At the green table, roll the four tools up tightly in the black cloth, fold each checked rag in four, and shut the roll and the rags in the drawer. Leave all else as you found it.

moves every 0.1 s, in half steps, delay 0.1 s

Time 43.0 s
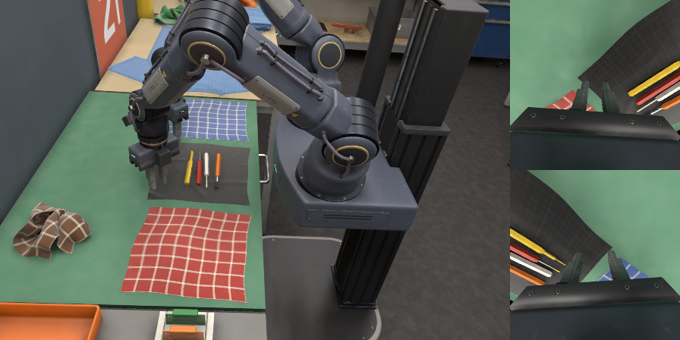C537 R450667499500600500428500569043e491545522 L450667446500600500569500572021e489553406

R542480474500472500500 L500492482
R553474467500466500500 L500490476
R553474467500464498500 L500492478
R554474469500464498500 L500492478
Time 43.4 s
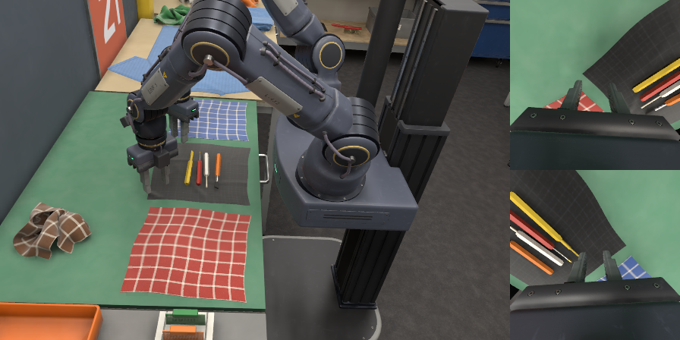C537 R459663493500600500415500552022e496541521 L450666442500600500569500572043e490552403

R556478469500464498500 L500492476
R555486467500466500500 L498490476
R553494465500468500500 L498492478
R551504464500472500500 L498492478
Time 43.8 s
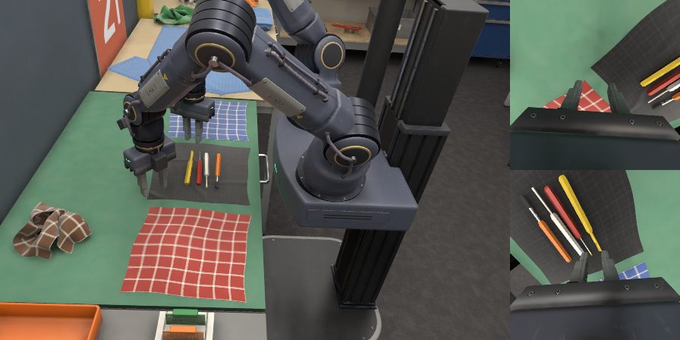C537 R470660486500600500404500530022e500537520 L449665437500600500569500572043e492551400

R549512462500472500500 L500492478
R551518462500472500500 L500492478
R551520462500472500500 L500492478
R551520462500474498500 L498490478
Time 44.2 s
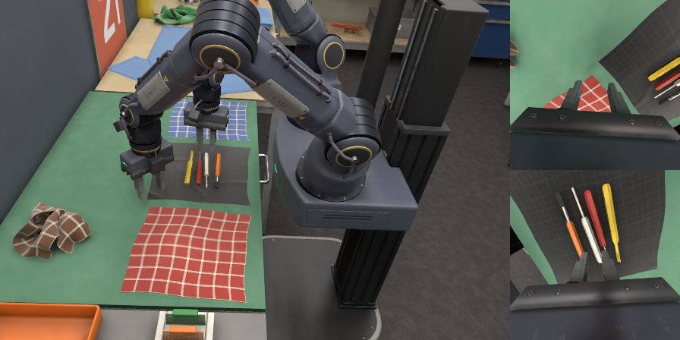C537 R480663478500600500401500510022e500537513 L449663432500600500569500572043e493550397

R547518464500474500500 L498490480
R532510477500484500500 L499494486
hold
hold
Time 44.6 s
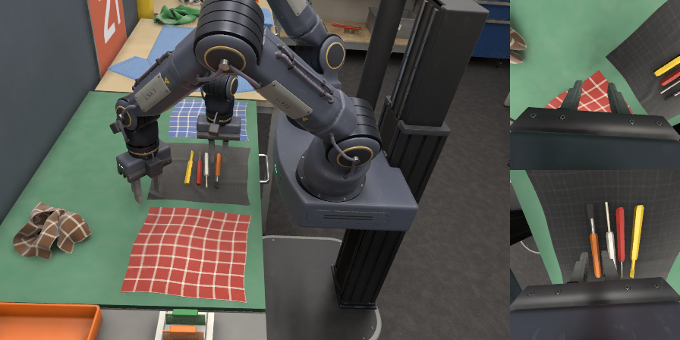C537 R486666473500600501400500498022e501538507 L448662429500600501569500572043e495550395

hold
hold
R500510502498498500500
R500520502
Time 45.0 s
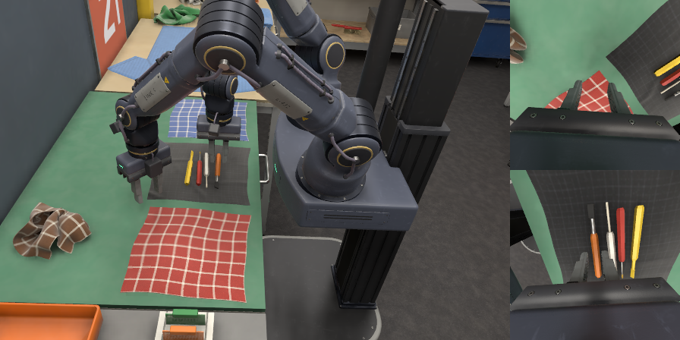C537 R486666473500600500400500498022e500539507 L448662429500600500569500572043e495550395

R502526502
R502524500
R502524500
R500522500
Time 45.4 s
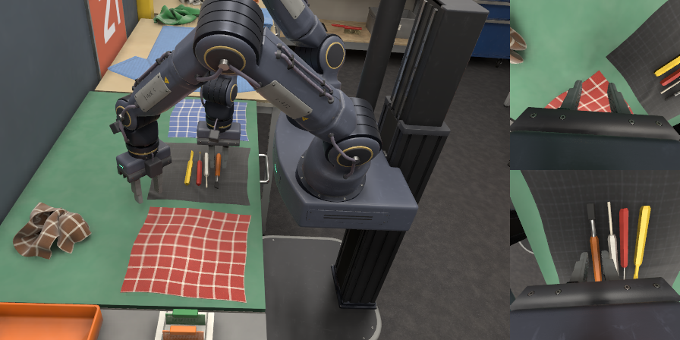C537 R486672473500600500400500497022e497542503 L448662429500600500569500572043e495550395

R502514500
hold
hold
hold
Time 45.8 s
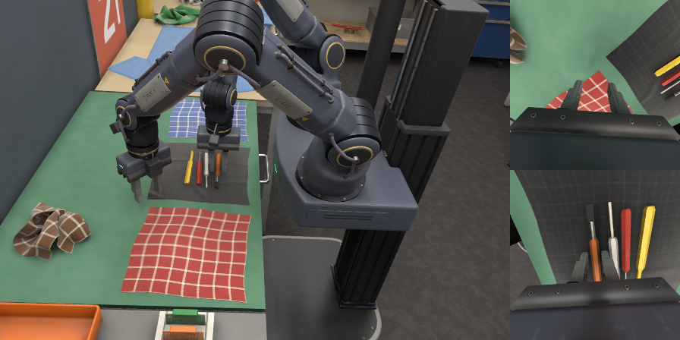C537 R486674473500600500400500497022e497543502 L448662429500600500569500572043e495550395

R500498502500500502478
R500498502500502502500
hold
hold
hold
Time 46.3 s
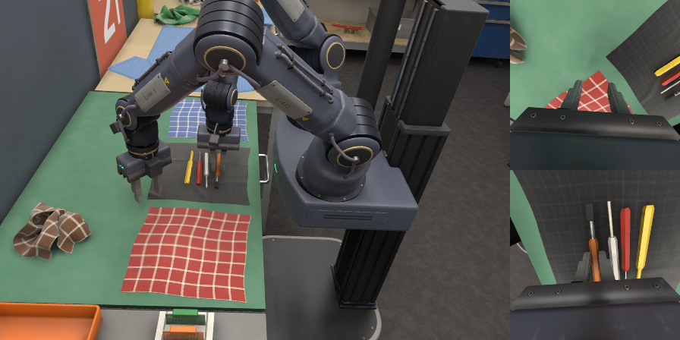C537 R486674473500600500400500498013e497543501 L448662429500600500569500572043e495550395

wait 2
R498498500
R494498501
R492500501
R492500501
R492500499
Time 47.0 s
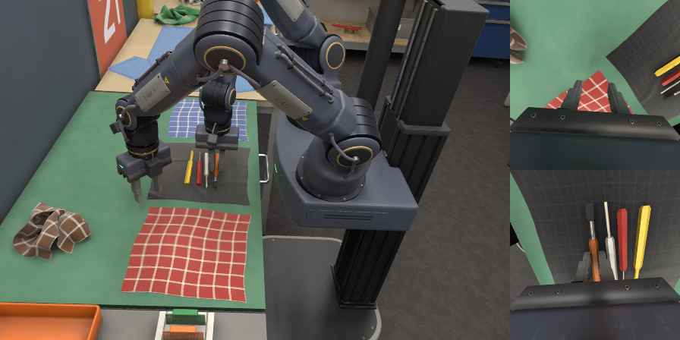C537 R485674473500600500400500498013e496543502 L448662429500600500569500572043e495550395

R492498499
R492498499
R492498501
R492500501500500498500
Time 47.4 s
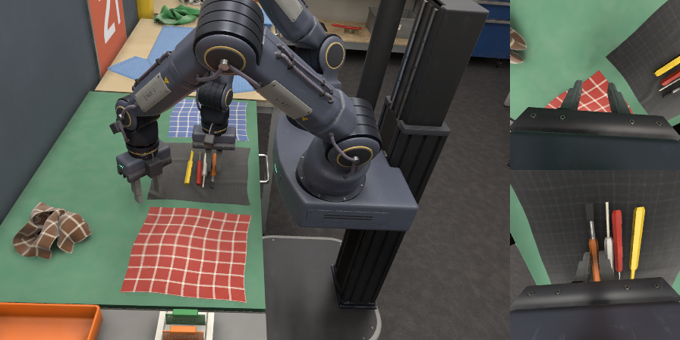C537 R482673473500600500400500498013e496544503 L448662429500600500569500572043e495550395

R492500501
R492500499
R492498499
R492498501
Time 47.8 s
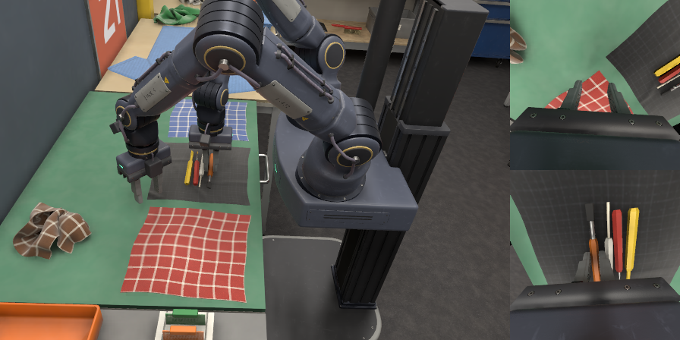C537 R481674472501600500400501498013e494545504 L448662429500600500569500572043e495550395

R492498501
hold
hold
hold
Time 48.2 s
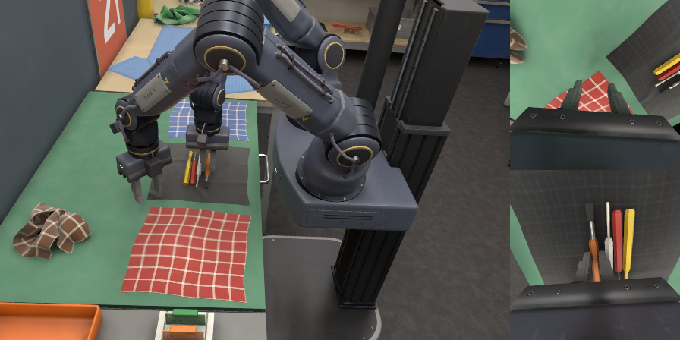C537 R479673472501600500400501498013e494545505 L448662429500600500569500572043e495550395

R504490502
R504480502500498502500
R500474500
R496476498
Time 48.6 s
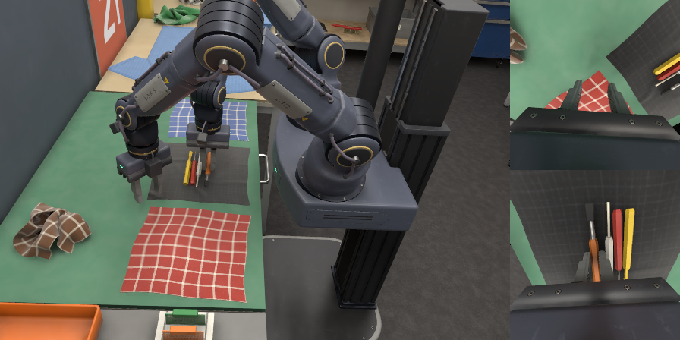C537 R479671472500600500400500497013e496543506 L448662429500600500569500572043e495550395

R490480499
R484484501
R480490502
R478494502
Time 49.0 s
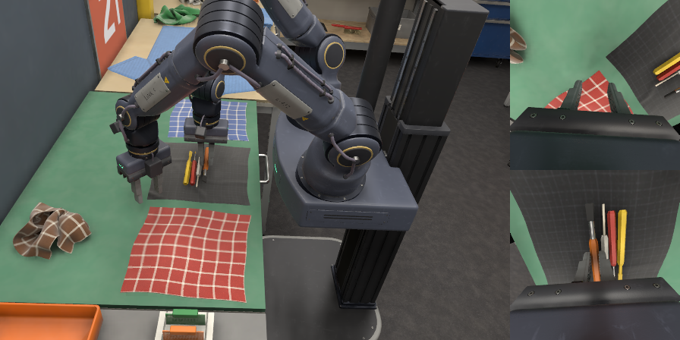C537 R477667472500600500400500497013e496542509 L448662429500600500569500572043e495550395

R478498500
R480502500
R486510499
R494514501
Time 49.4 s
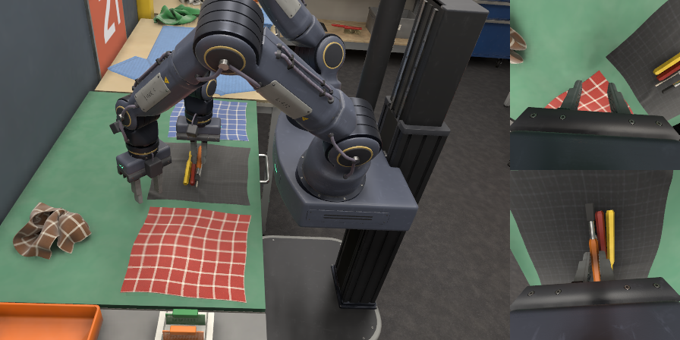C537 R472668472500600500400500497013e493544510 L448662429500600500569500572043e495550395

R498512502
R500506500
R500504500
R502504500
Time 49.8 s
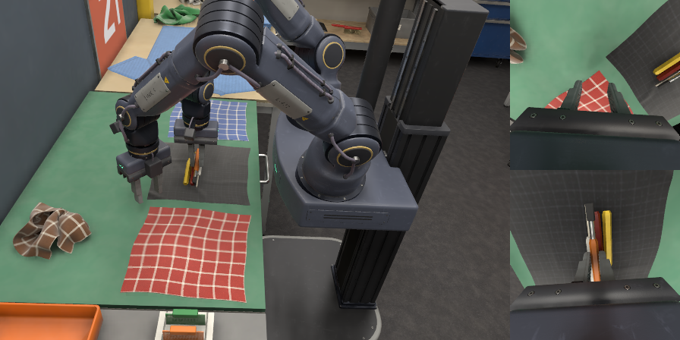C537 R471670472500600500400500497013e492545509 L448662429500600500569500572043e495550395

R502504502
hold
hold
hold
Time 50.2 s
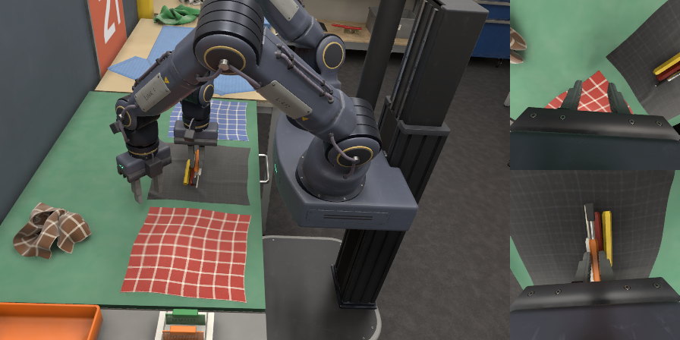C537 R471671472500600500400500497013e492545509 L448662429500600500569500572043e495550395

R502498500502500500515
R502498500502502500507
hold
R500500502
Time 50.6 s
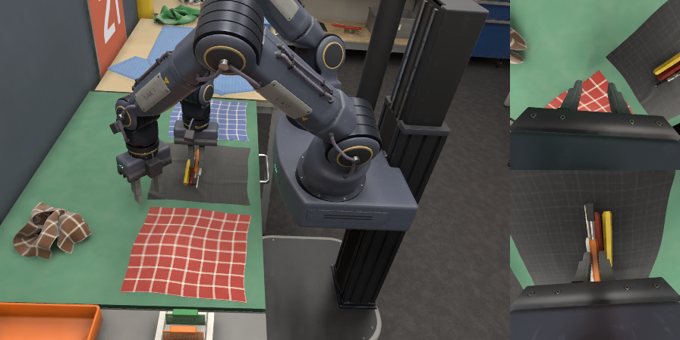C537 R471670472500600501400500498024e492545508 L448662429500600500569500572043e495550395

hold
hold
hold
hold
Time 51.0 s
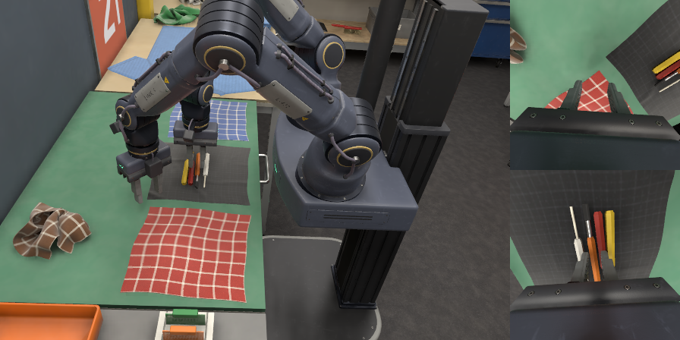C537 R471671472500600501400500498020e492546508 L448662429500600500569500572043e495550395

hold
R502480502500500500523 L502500504
R501464506 L502500506
R493460513498506500500 L503500508498500500500
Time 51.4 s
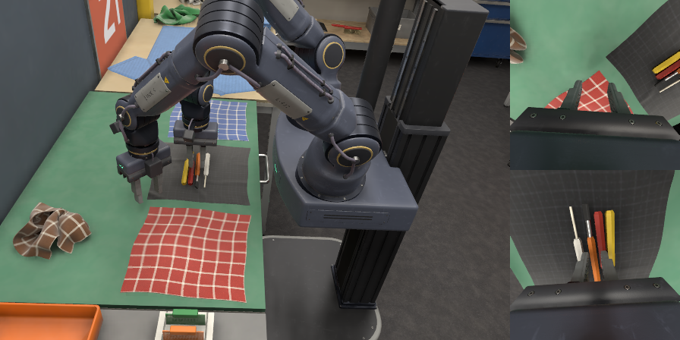C537 R471668472500600501400500498020e494544510 L448662429500600500569500572043e494550395

R486468523500514500500 L503500508
R477478536500526500500 L503500510
R472486547500534500500 L503500510
R466490553498538500500 L503502516
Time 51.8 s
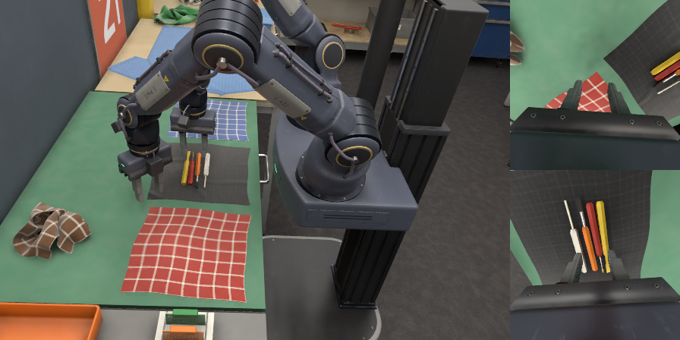C537 R468663478500600500401500511043e496541516 L449663431500600500569500572043e494550397

R466494553500538500500 L504506522
R466496553500538500500 L505510530
R466500549500538500500 L505512534
R464508545500538500500 L505514540
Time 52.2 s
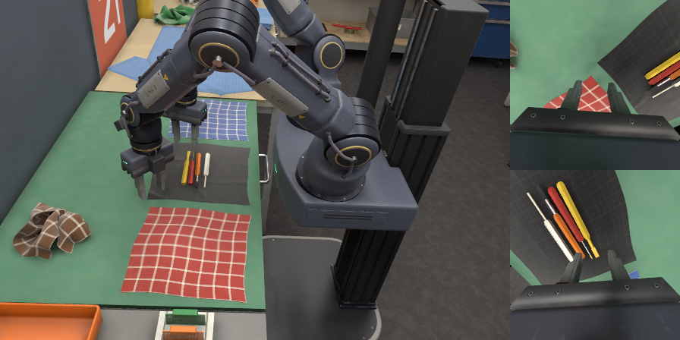C537 R460662488500600500407500537043e495541522 L449664436500600500569500572043e492551400

R465516537500538500500 L505514540500500502500
R465524533500538500500 L505518538
R468526527500536500500 L504518528
R476528520500528500500 L504518520
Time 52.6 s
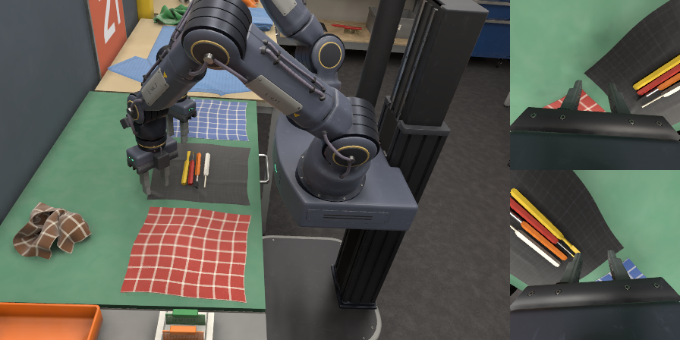C537 R453665496501600500420501560043e492545523 L450668443500600499569501572043e489553406

R483528513500518502500 L503518512
R493528507 L502518506
R496524502 L502518502
R500516500
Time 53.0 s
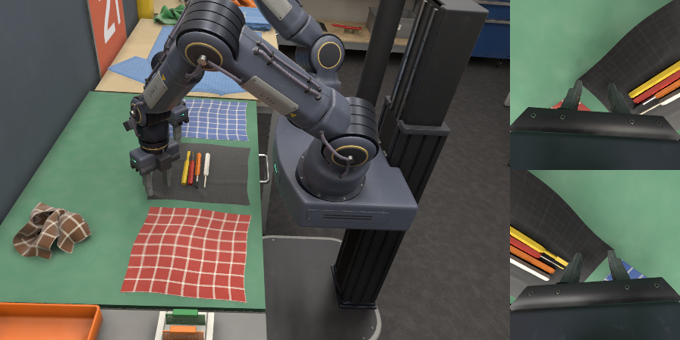C537 R450671498500600500428500569043e488549521 L450672446500600499569501572043e486555408

L502502500
hold
hold
hold
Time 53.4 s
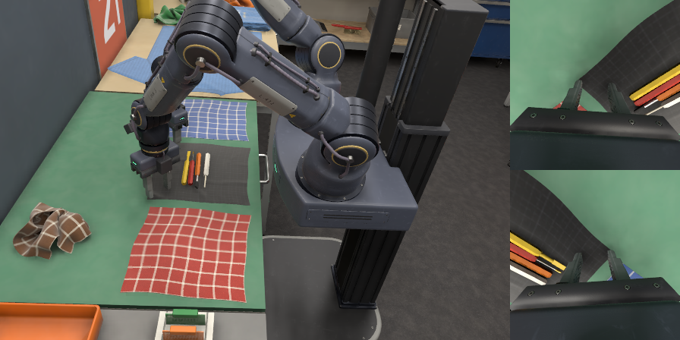C537 R450673498500600500428500569043e488549521 L450673446499600500569501572043e486556408

R502500500 L502500500
R502502500 L502502500
R502504500
R502504500 L500502502
R502504500
R502506500 L502502500
